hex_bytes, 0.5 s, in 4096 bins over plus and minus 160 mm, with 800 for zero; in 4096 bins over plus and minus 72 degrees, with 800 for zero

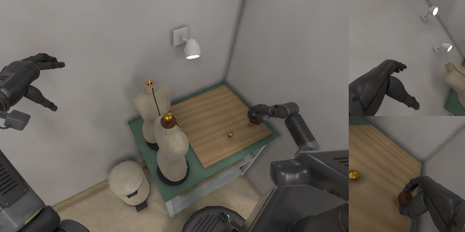R 428 859 615, -6 100 1, -44 -3 90, 43, tips 15 16 124, 24 73 125, 6 75 125, -10 43 56, -22 42 51. L -325 323 354, 9 82 57, -13 57 -81, 96, tips 15 12 123, 21 -106 124, 4 -106 125, -13 -107 122, -28 -104 102. Base. Camera 1640, -3 80 60, 100 3 0

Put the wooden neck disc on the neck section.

B7C93451481180B6DCB5F80381B7FF7F77EC7FD7F87F47F88008008008008008008048007FD800800800000800800800800800800800800800800800800800800800800800800
